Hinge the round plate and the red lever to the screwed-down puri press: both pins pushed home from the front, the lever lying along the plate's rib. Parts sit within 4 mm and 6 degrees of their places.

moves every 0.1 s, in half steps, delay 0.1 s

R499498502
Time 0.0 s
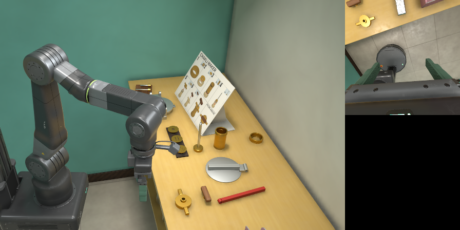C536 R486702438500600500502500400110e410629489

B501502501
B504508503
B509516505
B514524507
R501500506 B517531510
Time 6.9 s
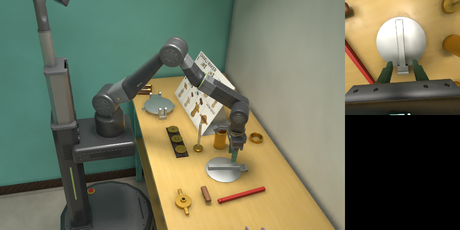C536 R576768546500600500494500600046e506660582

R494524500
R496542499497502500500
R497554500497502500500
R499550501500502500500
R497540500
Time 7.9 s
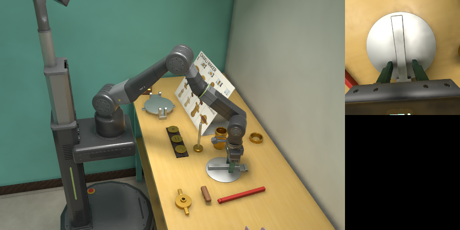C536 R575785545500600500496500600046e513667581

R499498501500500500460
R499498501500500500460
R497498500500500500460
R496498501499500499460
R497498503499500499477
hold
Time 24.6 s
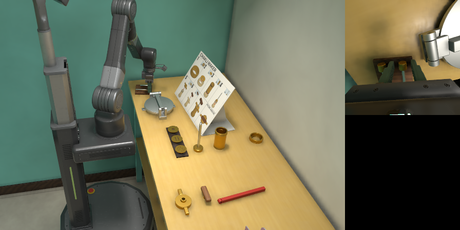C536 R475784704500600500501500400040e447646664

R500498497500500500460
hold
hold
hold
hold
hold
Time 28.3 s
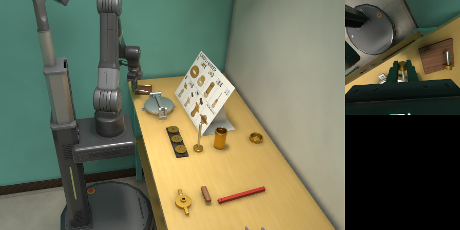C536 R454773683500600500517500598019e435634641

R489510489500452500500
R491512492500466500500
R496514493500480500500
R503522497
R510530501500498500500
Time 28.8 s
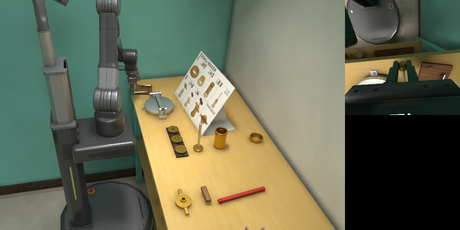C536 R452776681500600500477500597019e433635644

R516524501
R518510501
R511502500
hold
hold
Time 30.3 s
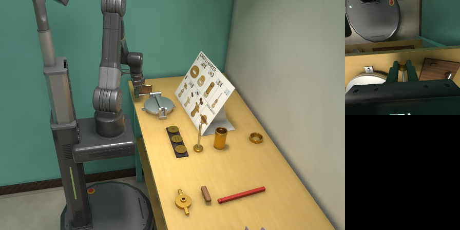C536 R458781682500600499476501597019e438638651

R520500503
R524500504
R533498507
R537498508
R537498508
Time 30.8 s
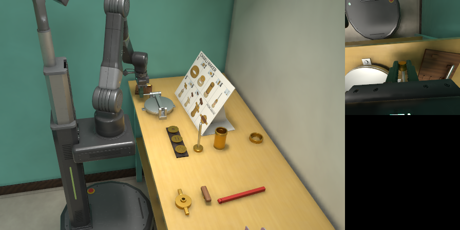C536 R465781684499600499476501597019e441639652

R537498508
R531498505
R523498503
R516500501
R513500501
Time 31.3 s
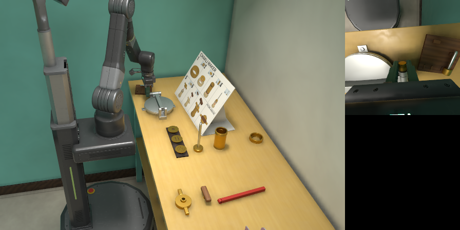C536 R473781686499600499476500597019e446640653

hold
hold
R504498501501500499512
R503498500
R501498499
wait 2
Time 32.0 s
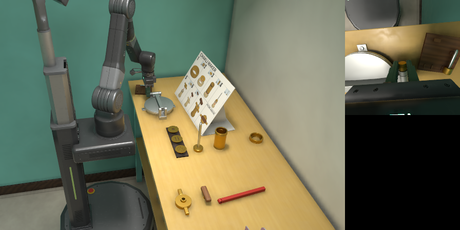C536 R474781686499600499476500597029e447640653

hold
hold
hold
R494488497
R490474496
R490462496
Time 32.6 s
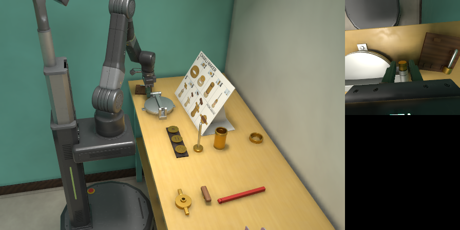C536 R473780686499600499476500597031e446640652

R494454494500500500514
R501460484500504500500
R508468469500510500500
R516472446500518500500
R526472422500524500500
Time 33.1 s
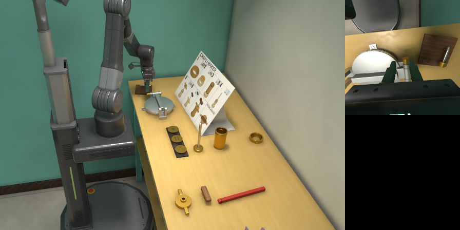C536 R473770683500600500479500598039e443634641

R533472403500532500500
R537474391500540500500
R541476386500544500500
R543480388499544499500
R544484386499546499500
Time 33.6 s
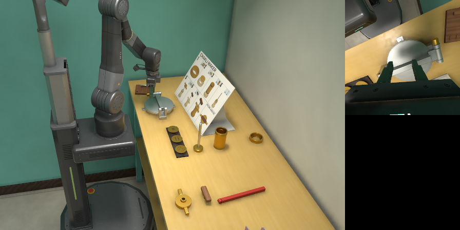C536 R482762656499600501512499599045e442629620

R544486386499548499500
R548486388497550500500
R551490388497552500500
R552492389499554499500
R553494389499556499500
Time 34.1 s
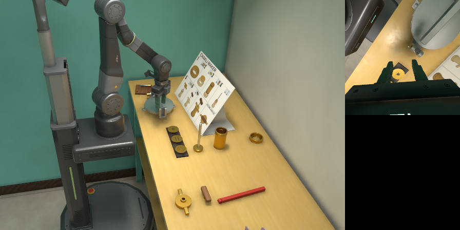C536 R495758625499600501556499583045e440627609

R557496390496556499500
R558498392496556499500
R560498393497556500500
R561500392497558500500
R564502392497558500500
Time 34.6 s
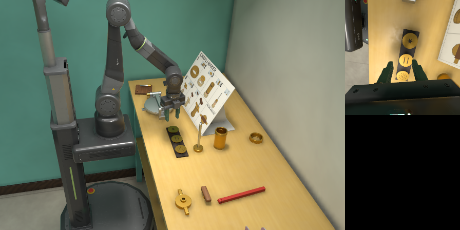C536 R510757596500600502591500542045e451629605

R564502395497558500500
R567504397497558500500
R567506397497556500500
R570508397499556499500
R571508399499556499500
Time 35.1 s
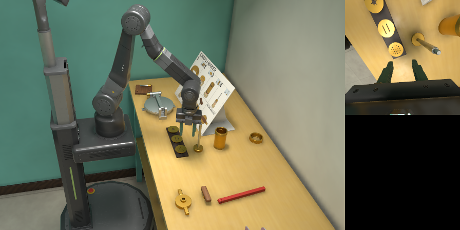C536 R528758567500600501599501488045e469634595

R572508400497554500500
R571508402497552500500
R571510404499552499500
R571510404499550499500
R571510404499548499500
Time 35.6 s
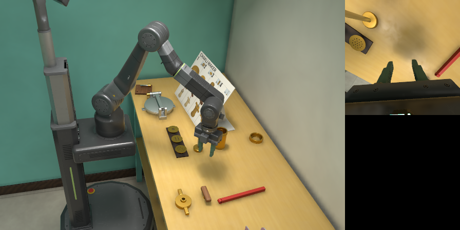C536 R548761539500600501580501440045e487645581

R571512407499546499500
R570514412499542499500
R566514416499538499500
R556514429499532499500
R545516443499524499500
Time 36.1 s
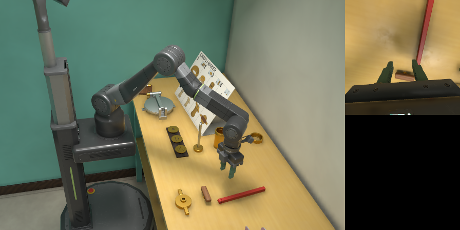C536 R568765513500600500548500412045e503664566

R529518461499516499500
R517522477499510499500
R508522491
R501520499
R499510501500500500500
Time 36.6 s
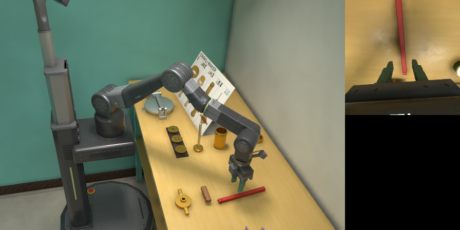C536 R576771503500600500535500406045e510676559

hold
hold
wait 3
R496496504
hold
hold
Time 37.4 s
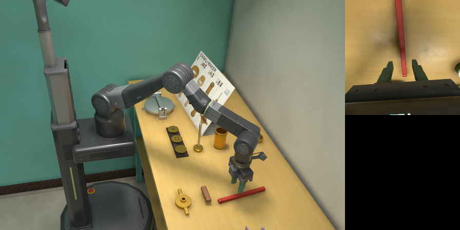C536 R576772503500600500535500406045e511676559

hold
R499508501
R500520500
R501538499
R501548499
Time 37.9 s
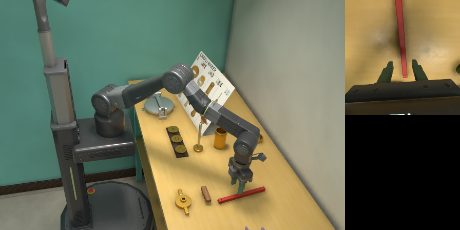C536 R576774504500600500535500406045e511677559

R499546499
R497536500
R499524501
R497518503
hold
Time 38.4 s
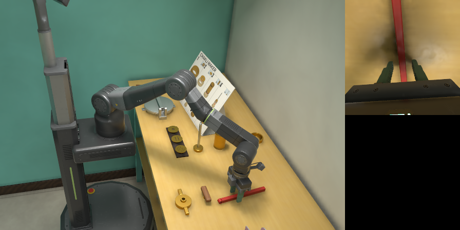C536 R576786503500600500535500406045e514683557

hold
hold
R499498501500500500460
R499498501500500500460
R499498501500500500460
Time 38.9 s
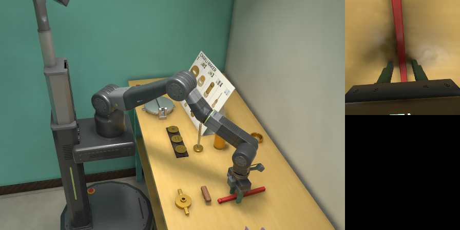C536 R576787503500600500535500406045e515684557

R499498501499500499464
hold
hold
hold
R497498500
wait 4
R499484501
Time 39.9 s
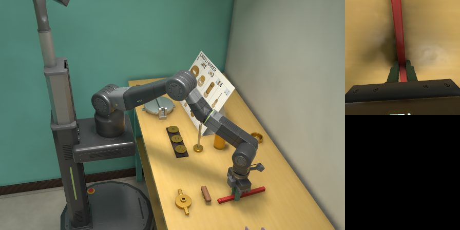C536 R576787503500600500535500406015e515684557

R497466503
R497436506
R493414513500496500500
R485398530500490500500
R475394551501484501500
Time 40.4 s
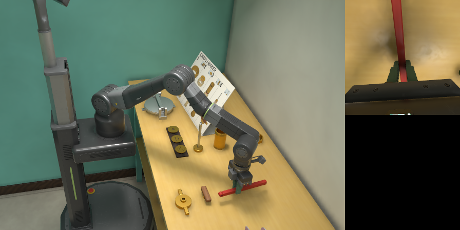C536 R576775504500600499536499407015e511677559

R467400571500476500500
R460414584500470500500
R453428594501468501500
R447438600501466501500
R445448602500462500500
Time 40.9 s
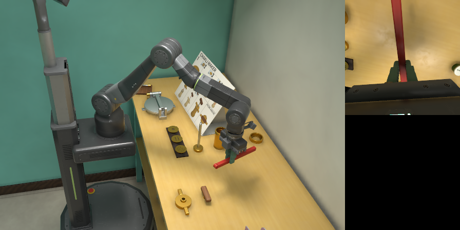C536 R567750524500600499557500418015e497654574

R443456607500462500500
R442464608501462501500
R439470608501462501500
R436476608503462500500
R435482610503464500500
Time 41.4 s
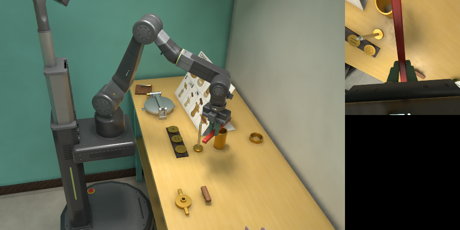C536 R551739553500600499583499444015e477638591

R435488610500464500500
R435494610500464500500
R435498610501466501500
R435504610501468501500
R435510610501470501500
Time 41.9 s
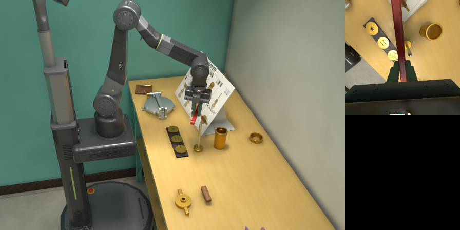C536 R534736583500600499597500475015e456630603

R436514608503472500500
R438520607503474500500
R438524607501474501500
R439528608501476501500
R440532607503480500500
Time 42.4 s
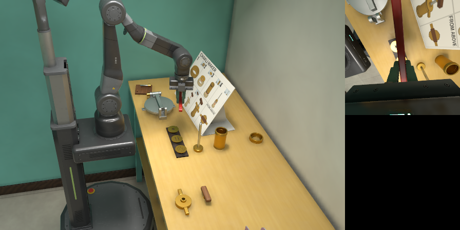C536 R516741613500600499600500502015e442627607

R442538605503482500500
R442542605501484501500
R445548602501486501500
R449550598503488500500
R457546584503492500500
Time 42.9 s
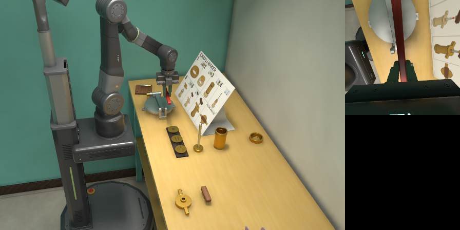C536 R500752641501600499598500519015e442628613

R467542568501496501500
R478536546503498503500
R488530527
R494526511
R499522501
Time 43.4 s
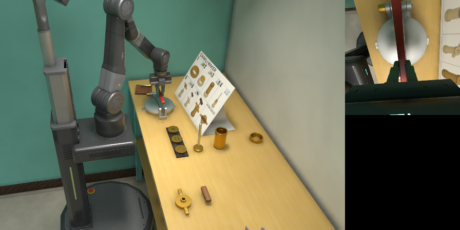C536 R492763657500600500597500523015e447630625

R500512500
R500502500500498500500
hold
hold
hold
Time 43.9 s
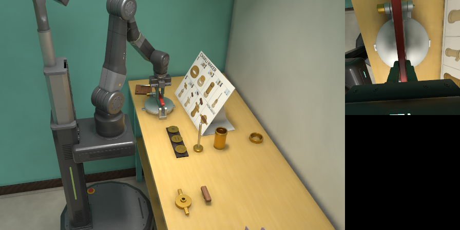C536 R492766658500600500597500524015e449631628

hold
R500500497
R501500496
R501500496
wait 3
R500506500501502499500
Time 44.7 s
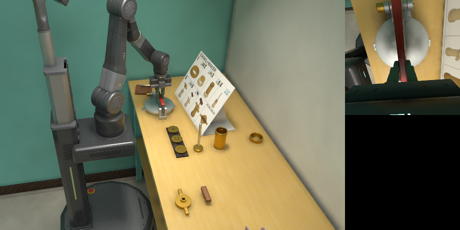C536 R492767657500600499597500524015e450631628

R501512499
R501512499501500501500
R499508499
R496504499
R493502499
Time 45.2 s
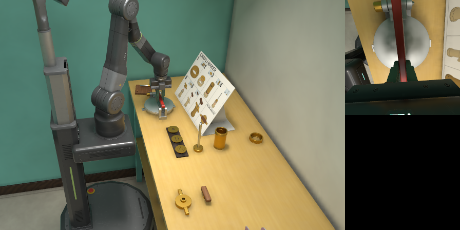C536 R492769657500600499597500523015e451632630

R494502497
R497502497
R499506499
R503512500
R503518500
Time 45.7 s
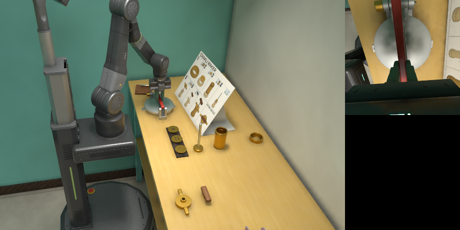C536 R492771657500600500597500524015e452632631

R501520499
R499512499
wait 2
R499502499500500500515
hold
R499500499
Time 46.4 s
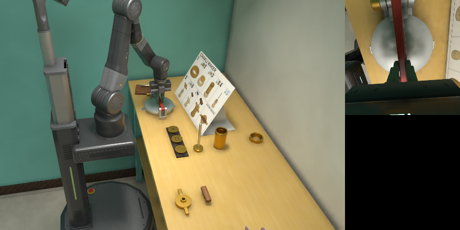C536 R492774658500600500597500523015e455634634

hold
hold
hold
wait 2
R501486499
R501472499
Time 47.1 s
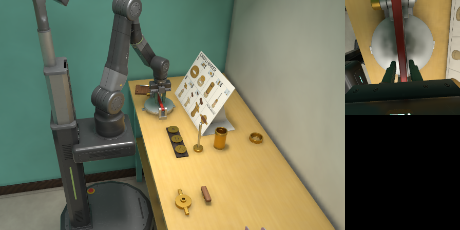C536 R492774658500600500597500523030e455634634

R499458499
R499452499500500500510
R499462504500496500500
R499476516500490500500
R496486535500478500500
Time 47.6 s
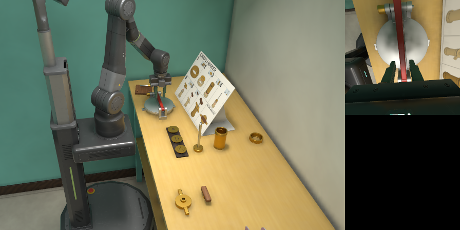C536 R492764658500600500597500525040e448630626

R489492554500464500500
R481496574500452500500
R473496591500442500500
R464498602500436500500
R457500607500432500500
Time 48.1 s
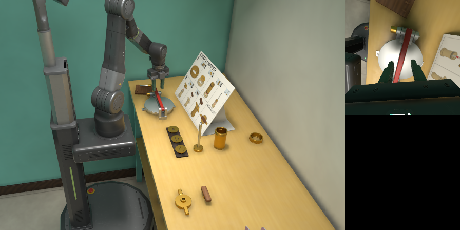C536 R488762675500600500581500559040e447632633

R456502608500432500500
R456506602501434501500
R461510591501438501500
R468512578501444501500
R477514561503454500500
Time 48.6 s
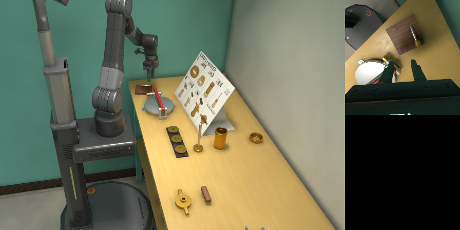C536 R476763704500600499530501595040e444638649

R484514545503464500500
R490516530501476501500
R497518517500486500500
R499520507500492500500
R499518501
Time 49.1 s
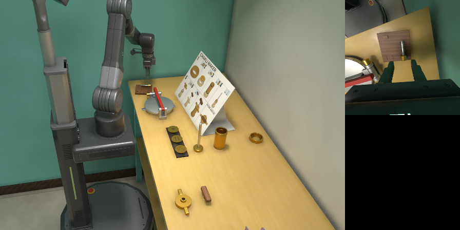C536 R472768716500600499499501600040e443643659

R500512497
hold
hold
hold
R507504499
R514514500500502500500
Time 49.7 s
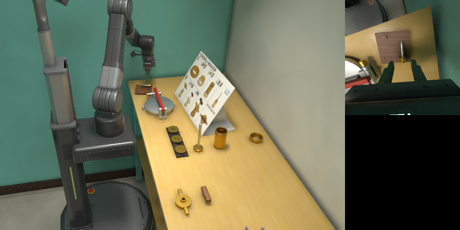C536 R472771716500600500498500600040e443644660

R514532500
R511544500
R507544499
R503534497
R500524497
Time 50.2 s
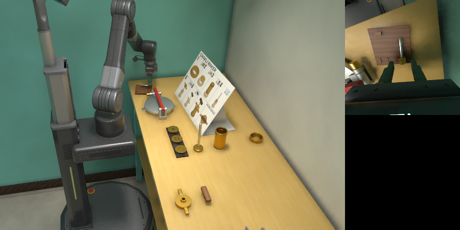C536 R475780717500600499499501600040e446648667

R499516496
R499508499
hold
hold
R500498497501500501460
